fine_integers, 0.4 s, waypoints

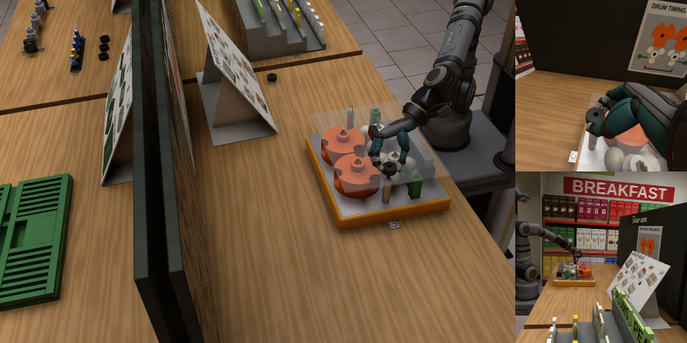R 370 304 155, 23 58 -78, 96 -28 7, 25, tips 12 18 104, 18 56 105, 4 56 105. Base. Camera 757 1114 949, -9 -74 -67, -98 19 -8
36962,30421,15509,-21226,-16334,-8081,2518,1230,1826,10432,1798,5615,10534,353,5593,10515,0,0,0

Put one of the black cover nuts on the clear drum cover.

36973,30357,14267,-21225,-16341,-8080,983,1530,2926,10232,1749,4890,10336,403,5341,10463,-4,-22,0
